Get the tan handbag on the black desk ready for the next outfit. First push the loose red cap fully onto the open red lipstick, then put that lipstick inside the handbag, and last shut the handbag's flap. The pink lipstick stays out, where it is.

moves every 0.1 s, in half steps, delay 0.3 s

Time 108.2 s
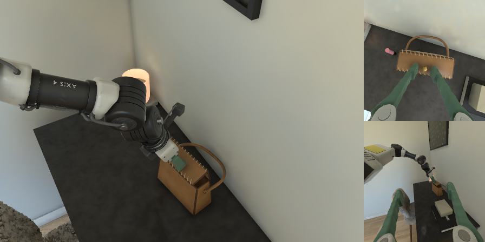C546 R527632252464507593593496536124e559682132 L498698404527591532566507426036e416589360

L493522491
L496510497498500502500
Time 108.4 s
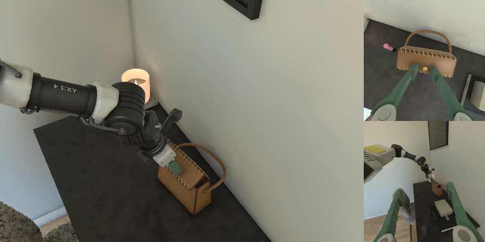C546 R527632252464507593593496536124e559682132 L496702402526592531566506426036e416590360

L498504498
hold
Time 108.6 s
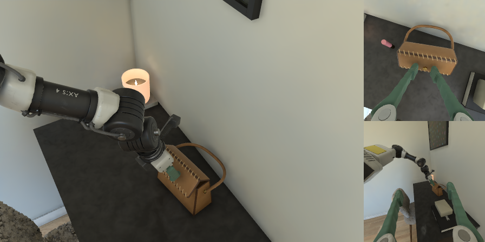C546 R527632252464507593593496536124e559682132 L494706400524592530566507426036e417591360

hold
hold
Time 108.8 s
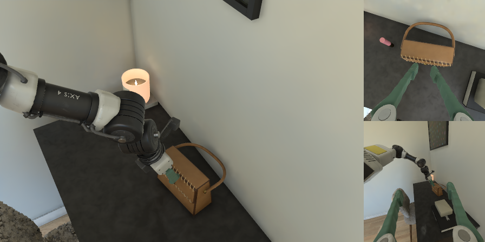C546 R527632252464507593593496536124e559682132 L494707400523593529566507425036e417591360

L498486496500500500540
L493472491500500500540
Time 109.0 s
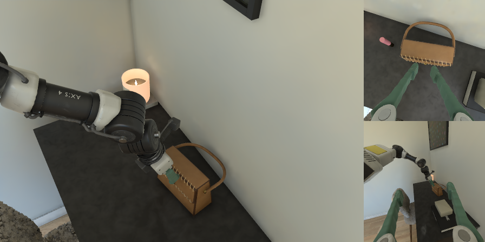C546 R527632252464507593593496536124e559682132 L494707400523593529566507425036e417591360

L486452482500500500540e463486496
L479436472500500500540
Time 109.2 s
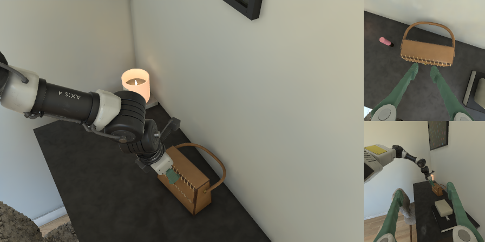C546 R527632252464507593593496536124e559682132 L494707400523593529566507425036e417591360

L473428459500500500540
L465430446500500500538
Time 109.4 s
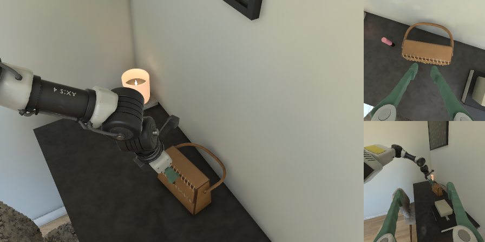C546 R527632252464507593593496536124e559682132 L493703398523593529566507425042e415590360

L463432440
L465438442
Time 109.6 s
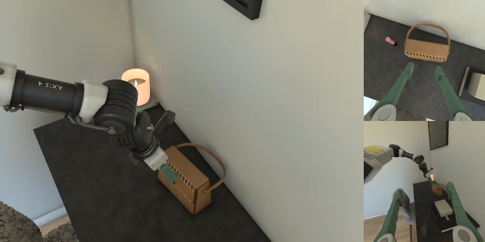C546 R527632252464507593593496536124e559682132 L490695395524593529566507425069e410588359

L472454455
L483472472
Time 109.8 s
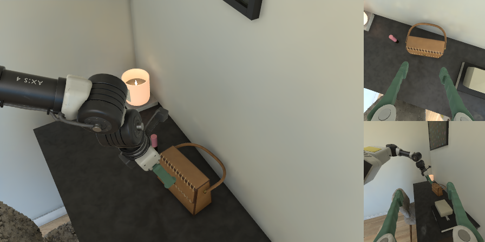C546 R527632252464507593593496536124e559682132 L486687388524592530566507425098e403586358

L492488487
L498496496498500502500
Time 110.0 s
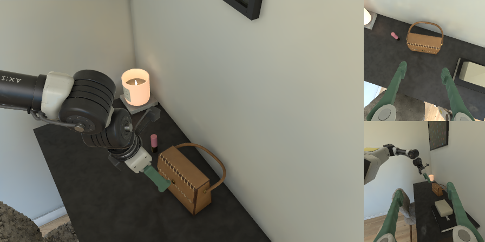C546 R527632252464507593593496536124e559682132 L483681382524592530566507425100e396585356

hold
hold
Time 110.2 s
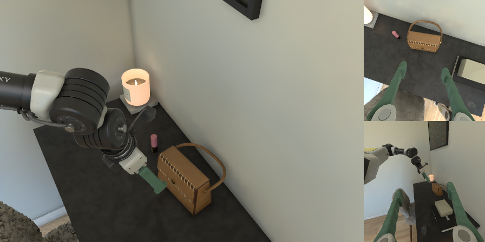C546 R527632252464507593593496536124e559682132 L481678380524592530566507425100e394584356

hold
hold
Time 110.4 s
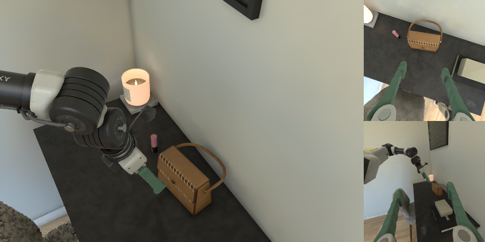C546 R527632252464507593593496536124e559682132 L481678380524593529566507425100e393584356

hold
hold
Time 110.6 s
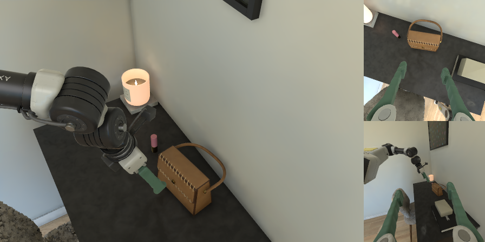C546 R527632252464507593593496536124e559682132 L481678380523593529566507425100e394584356

hold
hold
